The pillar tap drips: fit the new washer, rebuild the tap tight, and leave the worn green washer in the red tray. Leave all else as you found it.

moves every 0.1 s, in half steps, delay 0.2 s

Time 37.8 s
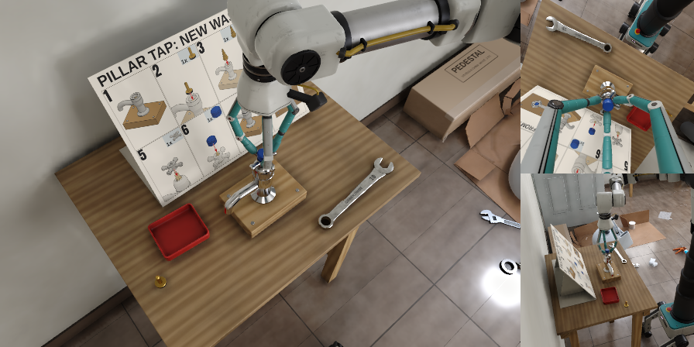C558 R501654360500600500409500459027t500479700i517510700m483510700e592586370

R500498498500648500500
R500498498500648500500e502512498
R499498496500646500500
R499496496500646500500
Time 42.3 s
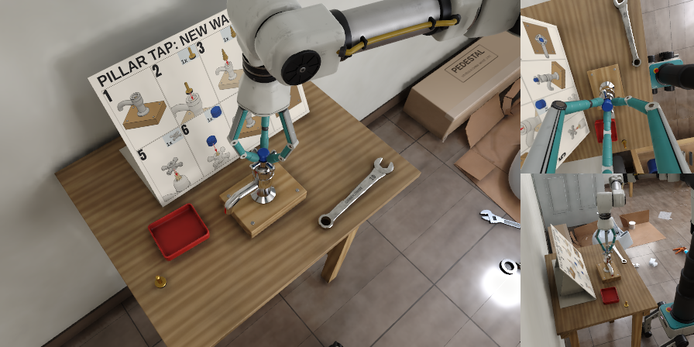C558 R501654360500600500512500401016t500485699i512508699m487507700e592583370

R500496500500356500500
R500496498500356500500i488489495m516493494
R500496498500356500500
R500494498500362500500
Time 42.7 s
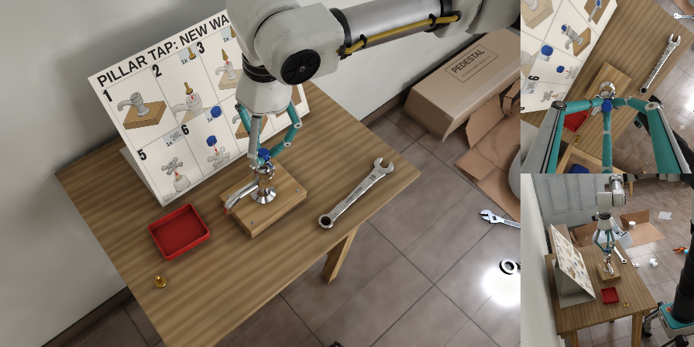C558 R501654360500600500579500439016t500485699i511508699m487507700e592580371

R500496498500398502500
hold
R502496498
R502496498502492500500
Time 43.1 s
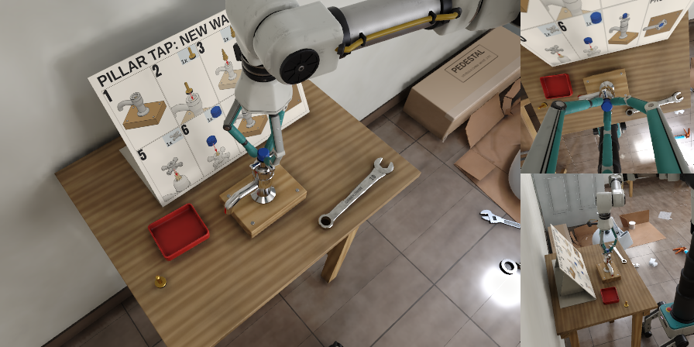C558 R501654360500600499600500503016t500485699i512507699m488508700e592580371

hold
hold
R500496498500502500500t500509497i490494496m511493495
R500496498500512500500t500503499i497498499m504498499
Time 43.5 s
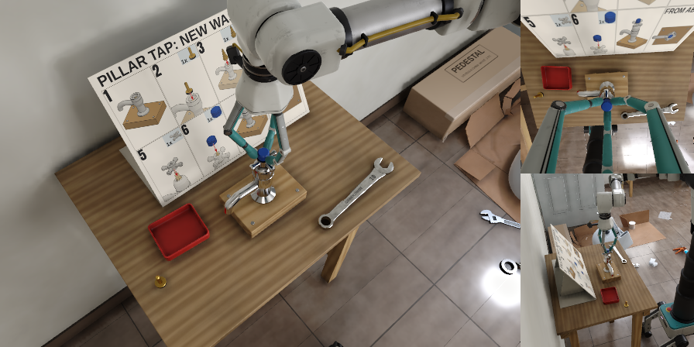C558 R501654360500600500600500509016t500485699i512507699m488508700e592580371

R500496498500550500500t500499500i501500500m500501500e500498500
R500496498500592500500t500499500i501501500m499501500
R500496498500624500500t500498500i502501500m499501500
R499498496500640500500t500498500m498500500
